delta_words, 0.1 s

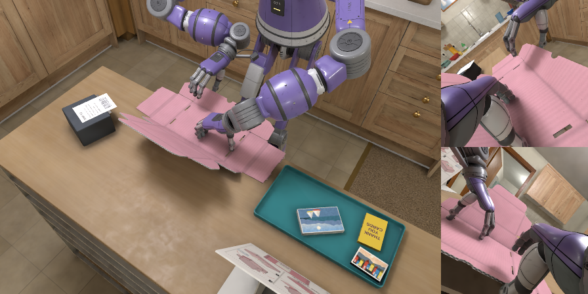R -49 814 866, -34 86 -37, -58 -50 -64, 67, tips 14 3 124, 21 85 126, 4 86 125, -12 87 122. L -8 848 696, -2 100 1, 80 2 -60, 89, tips 15 5 124, 21 -99 125, 4 -98 126, -12 -100 122. Base. Camera 864, 0 79 62, 100 0 0

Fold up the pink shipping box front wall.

R left 11 up 14 near 14 tipaway 5 tipright 4 close 15t501508500i500500500m500500500r500499500 L right 2 down 13 tipnear 1 tipright 2 open 1t501499500i500501500m498496502r500500500
